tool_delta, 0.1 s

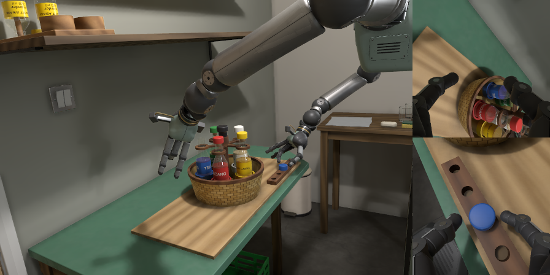R 299 503 1336, -62 68 -39, -53 1 85, 49, tips 0 -34 145, 23 102 129, 0 32 146, -23 102 129. L -127 262 922, -44 64 63, 10 -66 74, 58, tips 0 38 145, 23 -101 131, 0 -37 147, -23 -102 129. Camera 564, -2 26 96, 100 9 0

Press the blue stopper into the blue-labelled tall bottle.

R494501513500499499491t500505500i500500500m500495500r500500500 L500500500500500500501t500501500i500498498m500499500r500501501
